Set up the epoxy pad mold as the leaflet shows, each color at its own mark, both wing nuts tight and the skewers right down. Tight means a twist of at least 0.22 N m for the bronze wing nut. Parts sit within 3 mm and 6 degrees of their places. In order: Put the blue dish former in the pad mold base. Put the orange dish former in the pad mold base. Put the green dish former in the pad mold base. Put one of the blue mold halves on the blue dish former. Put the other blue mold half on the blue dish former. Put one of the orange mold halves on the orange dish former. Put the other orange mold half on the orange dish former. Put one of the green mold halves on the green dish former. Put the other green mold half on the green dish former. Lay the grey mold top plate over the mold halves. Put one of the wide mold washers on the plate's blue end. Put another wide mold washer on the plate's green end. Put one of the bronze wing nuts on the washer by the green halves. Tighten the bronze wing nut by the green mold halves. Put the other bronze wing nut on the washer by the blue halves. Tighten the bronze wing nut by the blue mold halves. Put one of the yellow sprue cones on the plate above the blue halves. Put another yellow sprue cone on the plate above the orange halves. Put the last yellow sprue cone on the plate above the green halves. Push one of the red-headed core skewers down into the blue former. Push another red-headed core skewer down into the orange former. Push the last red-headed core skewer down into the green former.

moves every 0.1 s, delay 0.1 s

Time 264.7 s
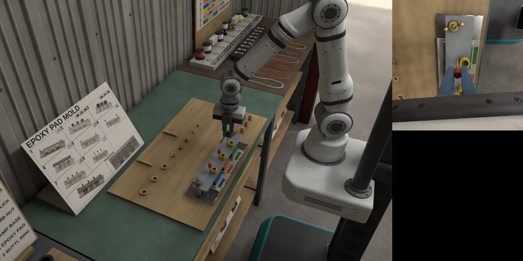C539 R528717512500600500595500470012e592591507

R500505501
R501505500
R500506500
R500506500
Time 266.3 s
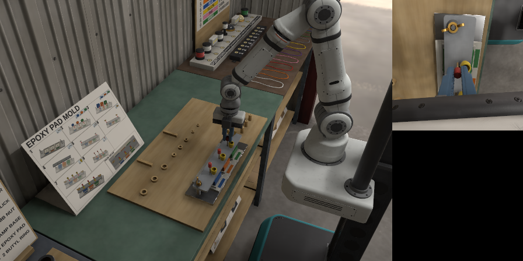C539 R528721512500600500595500470020e589592507

hold
hold
hold
R500493500
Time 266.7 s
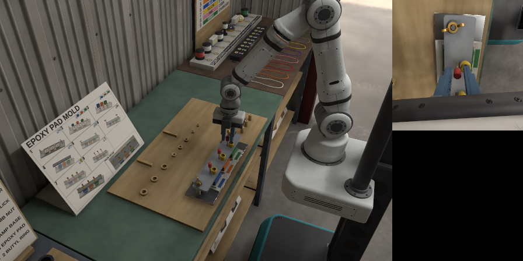C539 R528721512500600500595500470021e589592507

R500484500
R500469499500499500500
R500457498500496500500
R499450495500488500500
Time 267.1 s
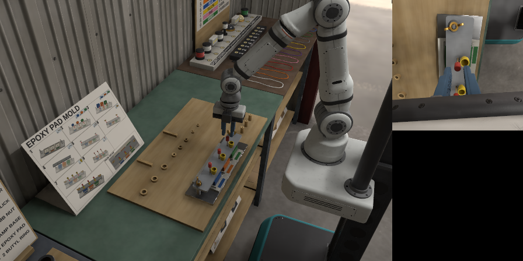C539 R528709512500600500596500472021e598590506

R499450491500479500540
R498459487500470499540
R497472484500464499540
R496486483500462500540
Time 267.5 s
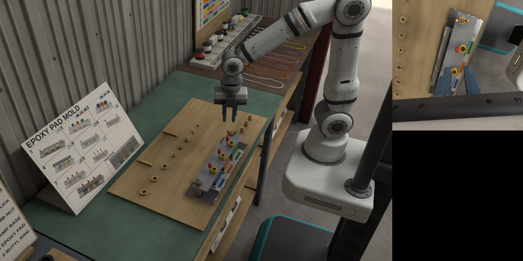C539 R527692506500600501598500517035e608588505

R497494483499462500540
R498498484499461500540
R497500484500462500540
R497501485500465500533
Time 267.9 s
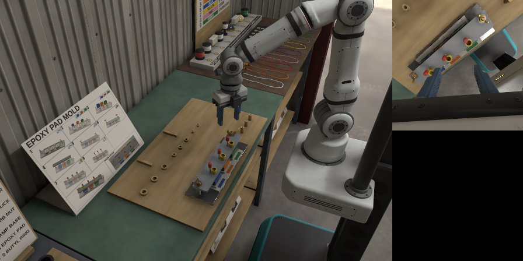C539 R526691500500600500579500561066e608588504

R497500487500470500500
R498500491499479500500
R499500494499487500500
R500500497500494500500
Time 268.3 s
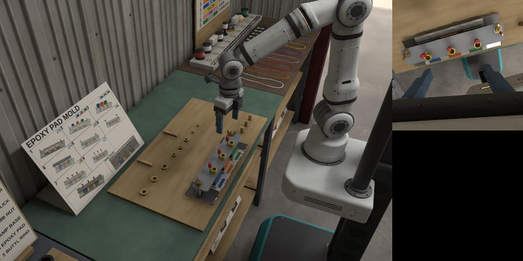C539 R525691496500600500554500584090e607588503

R500499499500498500500
hold
hold
hold
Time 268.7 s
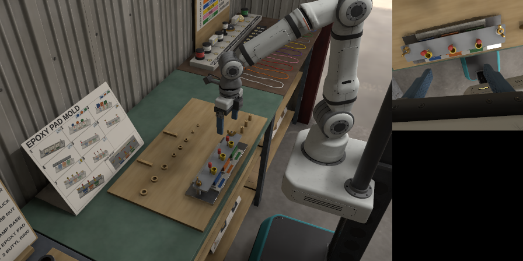C539 R525691496500600500553500585090e607588503

hold
hold
hold
hold
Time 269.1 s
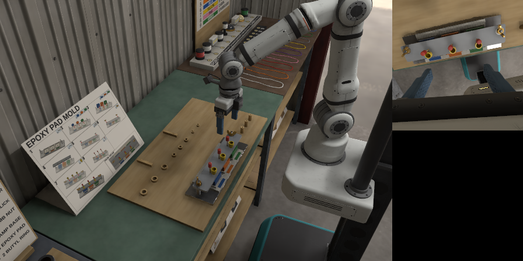C539 R525691496500600500554500584090e607588503

hold
hold
hold
hold
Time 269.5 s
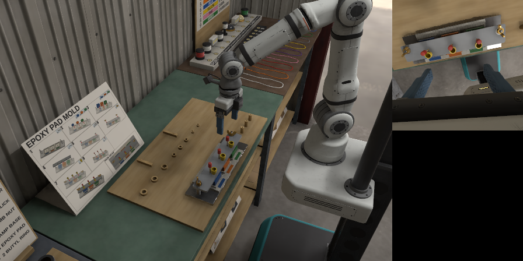C539 R525691496500600500554500584090e607588503

done
